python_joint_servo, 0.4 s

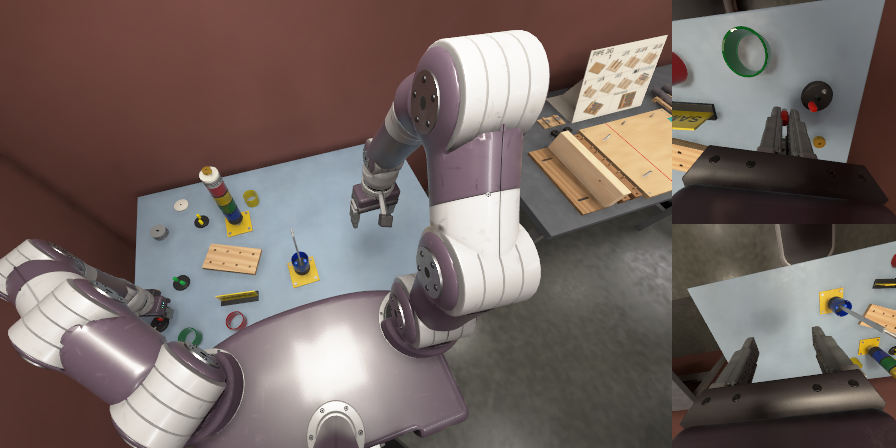R joints 5 2 29 123 0 26 -5, 330 -213 392, 0 0 -100, 0 100 0, 76. L joints 40 73 19 79 4 9 -60, 354 435 86, 0 -1 -100, 28 96 -1, 12. Torso joints 885. Base. Camera 5 -19 1003, 47 -15 -87, -30 -95 0
right.servo_j([0.094, 0.041, 0.506, 2.140, -0.002, 0.449, -0.090])
right.gripper.move(0.076)
left.servo_j([0.703, 1.275, 0.339, 1.381, 0.065, 0.153, -1.049])
left.gripper.move(0.012)
torso.move(0.885)
base.move(0.000, 0.000, 0.000)

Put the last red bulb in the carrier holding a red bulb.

right.servo_j([0.094, 0.042, 0.506, 2.139, -0.004, 0.450, -0.087])
left.servo_j([0.834, 1.439, 0.245, 1.162, 0.001, 0.298, -1.176])
left.gripper.move(0.000)
